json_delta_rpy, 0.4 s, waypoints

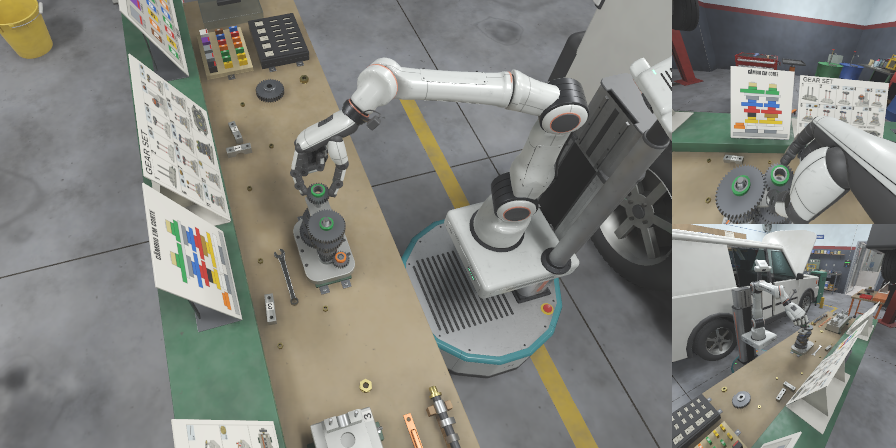R 621 -52 1060, 16 44 -88, 94 -33 0, 28, tips 22 32 176, 22 100 177, 9 64 89, -14 61 79, -31 59 72. Base. Camera 790 641 2060, -15 -50 -85, -96 28 1

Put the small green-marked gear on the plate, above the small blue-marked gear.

{"arm": {"position": {"x": 0.2, "y": 0.3, "z": -20.3}, "rotation": {"roll": 0.0, "pitch": -0.1, "yaw": -0.1}, "grip": 0.10, "thumb": {"thumb_x": 0.8, "thumb_y": 18.5, "thumb_z": -3.8}, "index": {"index_x": 2.0, "index_y": -16.5, "index_z": -3.8}, "middle": {"middle_x": 0.0, "middle_y": 0.1, "middle_z": 0.0}, "ring": {"ring_x": -0.2, "ring_y": 0.4, "ring_z": -0.3}, "little": {"little_x": 0.7, "little_y": -0.6, "little_z": 0.8}}, "base": {"forward": 0.0, "left": 0.1, "turn_left": 0.0}}
